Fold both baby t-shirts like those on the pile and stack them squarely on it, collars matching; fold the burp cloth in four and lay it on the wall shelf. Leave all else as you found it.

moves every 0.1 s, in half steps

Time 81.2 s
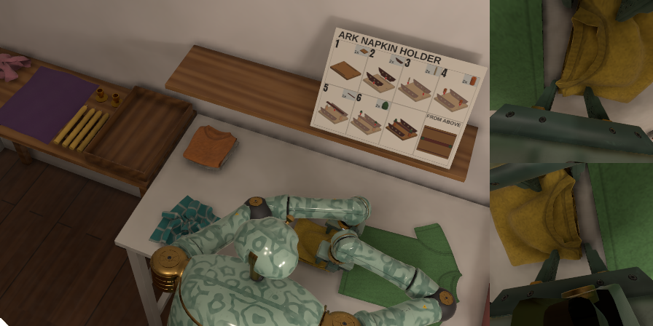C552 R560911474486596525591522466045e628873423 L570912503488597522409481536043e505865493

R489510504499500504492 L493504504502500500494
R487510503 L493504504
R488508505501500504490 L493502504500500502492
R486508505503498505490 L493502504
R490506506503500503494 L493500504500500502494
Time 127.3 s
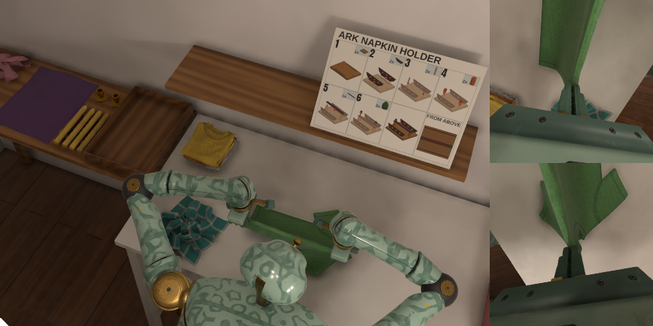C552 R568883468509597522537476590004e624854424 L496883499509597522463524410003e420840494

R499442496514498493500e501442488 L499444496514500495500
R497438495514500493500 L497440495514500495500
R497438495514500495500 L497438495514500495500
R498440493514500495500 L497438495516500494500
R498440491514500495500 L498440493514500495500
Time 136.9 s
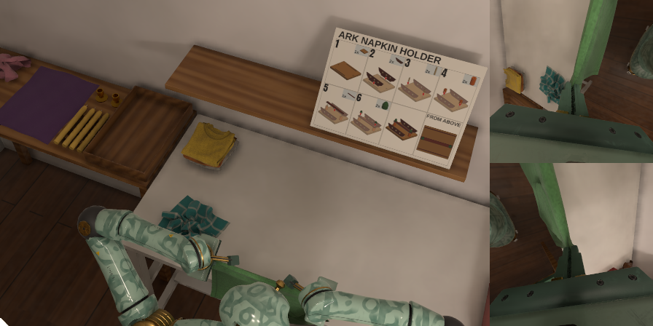C552 R547855416518589543534454582004e607813376 L475855447517589543466546418003e401819453

L500508500
hold
hold
hold
hold
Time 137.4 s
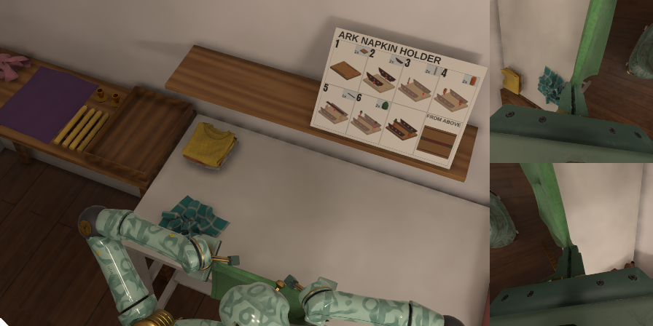C552 R547856417517589542534455582004e608814376 L475856447517589542466545417003e401820453

B501500500
B504500500
R500500500 B508500500
R500502500498500500500 B512500500
R500500500 B515500500
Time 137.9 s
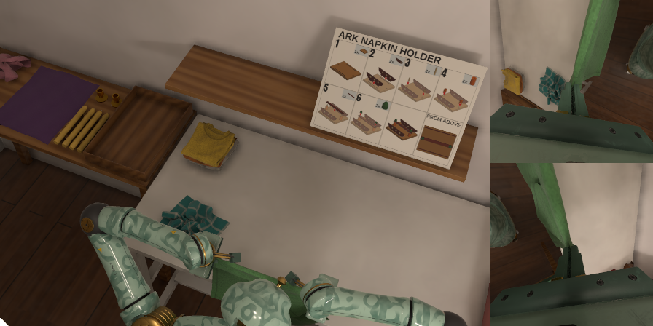C552 R548856420517589542534455583004e609814379 L476856450517589542466545417003e402820456

B517500500
B519500500
B521500500
B523500500
B524500500
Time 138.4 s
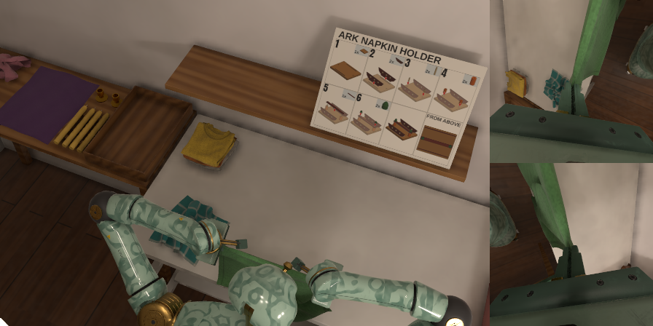C552 R552856430517589542534455583004e613814389 L480856460517589542466545417003e406820466

B524500500
B523500500
B521500500
B520500500
B518500500
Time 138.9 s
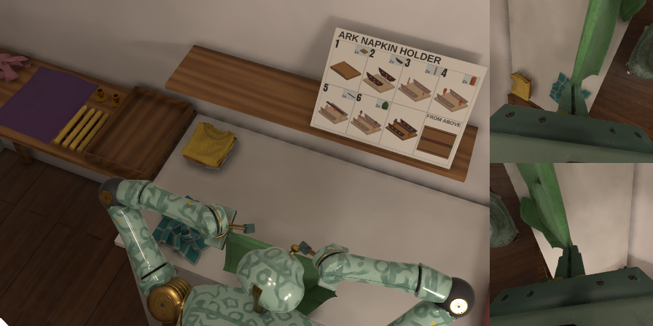C552 R557856441517589541534455583004e617814401 L485856471517589542466545417003e411820477

B516500500
B513500500
B509500500
B505500500
L499498498
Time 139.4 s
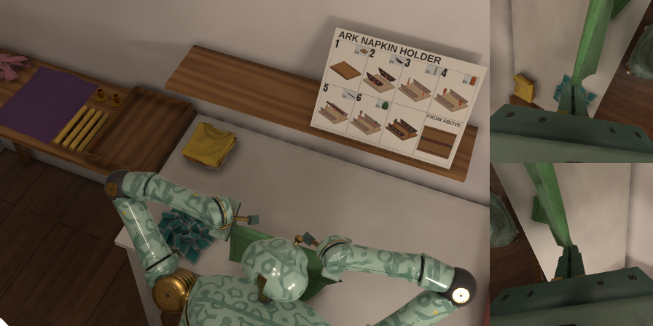C552 R559856447517589541534455583004e620814406 L487856477517589542466545417003e413820483

hold
hold
hold
hold
hold
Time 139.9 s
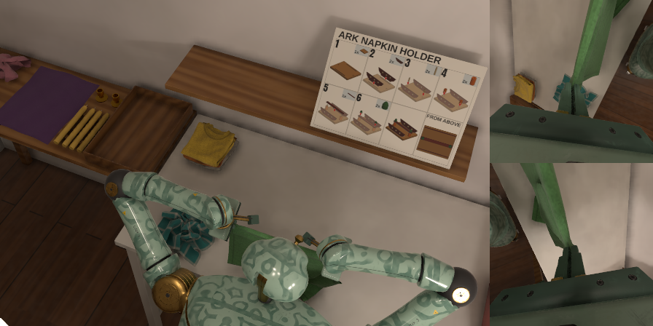C552 R559856447517589541534455583004e620814406 L487856477517589542466545417003e413820483

hold
hold
hold
R504504509 L502504509
R508510518498500500500 L508508518498500501500
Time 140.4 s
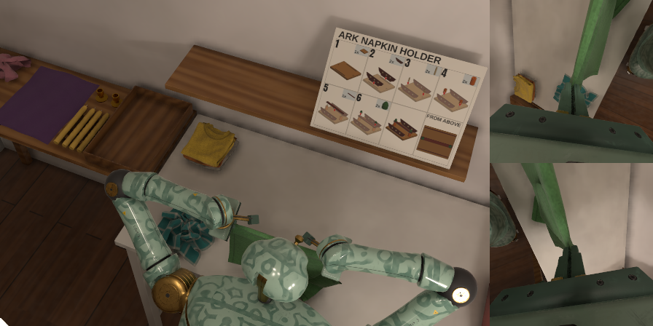C552 R559856447517589542534455583004e620814407 L487856477517589542466545417003e413821483

R513516532496500501500 L513516530496500501500
R515520539495500503500 L515520539496500501500
R517524541495500503500 L516522543496500501500
R519524542495500503500 L517522541495500503500
R519526542493500502500 L517524539493500502500
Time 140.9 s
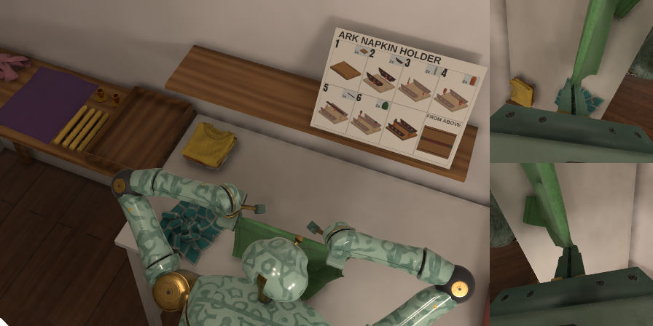C552 R564862458515592537535461585004e623822412 L492862488515592537465540415003e416827489

R517526539493500502500 L517526539493500502500
R515528539493500502500 L515528539493500502500
R516528537493500502500 L515528539493500502500
R516530537493500502500 L516530537493500502500
R514532536495500503500 L516530535493500502500
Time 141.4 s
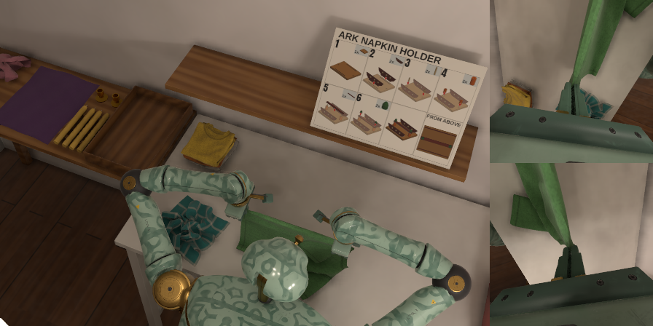C552 R568870468512595529536468588004e624831418 L496870499512595530464532412003e420835494

R514532534493500502500e503540521 L516530535493500502500
R514532534493500502500 L514532536493500502500
R514534534493500502500 L514534536493500502500
R514534534493500504500 L514532534493500502500
R514532534491500504500 L514532534493500502500
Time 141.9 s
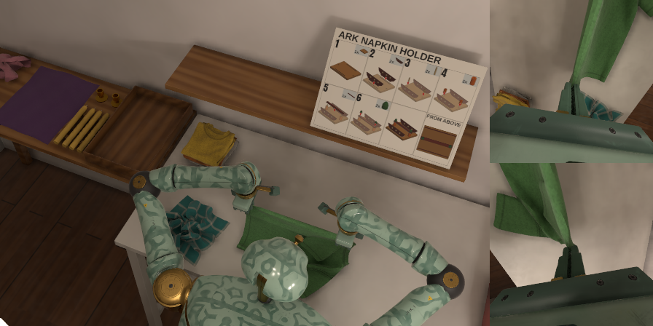C552 R572880478509597522537476590004e624841424 L500880509509597522463524410003e425842498

R514532534491500502500 L514532534491500502500
R512534534491500502500 L515532532491500504500
R512534534491500504500 L514532534491500504500
R515534532493500504500 L514534534491500504500
R515534532491500504500 L513534532491500502500e524534512
